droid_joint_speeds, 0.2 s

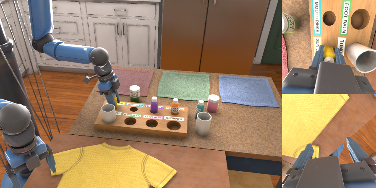R joints -12 18 86 0 -104 12, 533 -123 908, 0 0 -100, 0 -100 0, 94. L joints 17 -20 117 -3 -85 13, 346 309 860, 19 11 -97, 50 -87 0, 31. Torso joints 761. Base. Camera 1111 -221 1541, -61 55 -57, 67 74 -1

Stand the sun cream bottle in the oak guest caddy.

[0.00, 0.00, 0.00, 0.00, 0.00, 0.00, 0.00, 0.01, 0.01, -0.07, 0.00, 0.06, 0.00, 0.70, 0.000, 0.000, 0.000, 0.00]
